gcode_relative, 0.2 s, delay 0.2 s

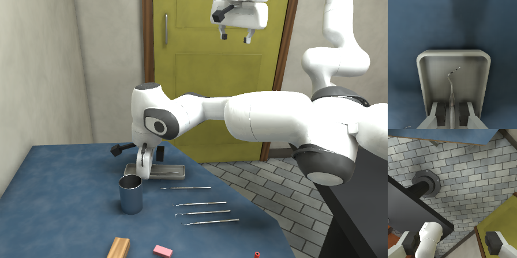R 502 -203 391, 0 8 -100, 67 -74 -6, 80. L 782 9 17, 4 0 -100, -5 -100 -1, 15. Camera 702 790 600, -7 -87 -48, -100 6 4

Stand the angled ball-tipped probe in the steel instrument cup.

T2 G91 G1 X0.0 Y0.0 Z0.0 A0.0 B0.0 C0.0 S0.2
